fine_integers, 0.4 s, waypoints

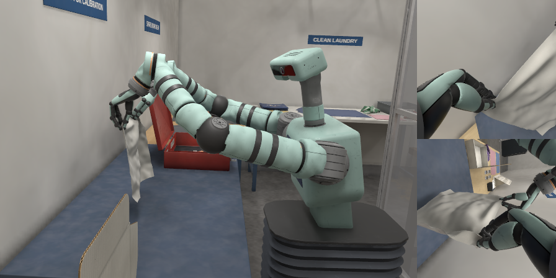R 657 -82 304, 62 2 -79, -3 100 0, 0, tips 12 34 105, 18 45 106, 4 45 107. L 660 97 304, 0 0 -100, -100 0 0, 0, tips 10 -35 105, 19 -39 104, 5 -42 107. Base. Camera 389 1188 528, 1 -97 -23, -100 -2 4
65700,-8155,30360,-368,24784,155,0,1200,3442,10529,1802,4466,10574,442,4498,10729,65965,9694,30367,-22156,22249,-33,0,1048,-3468,10484,1888,-3893,10445,533,-4159,10665,0,0,0

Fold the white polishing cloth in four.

65848,-8198,30198,-333,24834,143,0,1373,4849,10023,1717,3661,10259,385,3659,10338,66228,9723,30163,-22021,22307,-22,56,1427,-5358,9665,1619,-2901,9934,397,-3227,10197,39,8,-6
